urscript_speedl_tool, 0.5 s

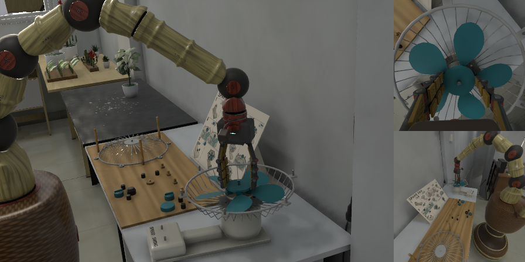R 68 571 1174, 0 100 0, 92 0 -39, 69. Base. Camera 1476, -3 33 94, 100 8 0

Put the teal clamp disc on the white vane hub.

speedl(in_tool([0.000, 0.000, 0.000, 0.00, 0.00, 0.00]), a=5)
rq_move(100)
set_base([0.000, 0.000, 0.000])
